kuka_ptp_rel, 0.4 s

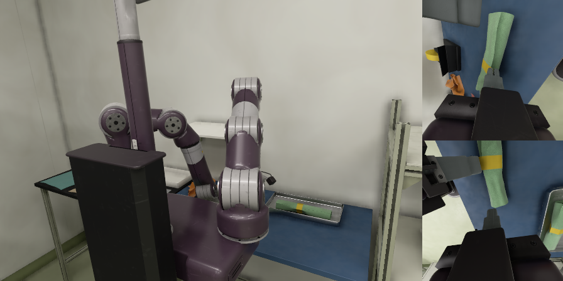R joints -20 45 -4 117 2 24 -72, 401 -65 921, -6 -1 -100, 100 0 -6, 0. L joints -42 -9 96 78 -122 30 72, 376 32 877, 62 0 -78, -78 -2 -62, 1. Torso joints 754. Base. Camera -503 -461 1480, 82 51 -27, 51 -86 -6

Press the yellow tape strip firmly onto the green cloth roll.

R: PTP_REL {A1 -7.49, A2 6.50, A3 -1.00, A4 -9.83, A5 1.21, A6 5.08, A7 6.50}
R: GRIP(0.3)
L: PTP_REL {A1 -1.24, A2 2.68, A3 -0.09, A4 -0.38, A5 -2.12, A6 3.06, A7 3.69}
L: GRIP(0.0)
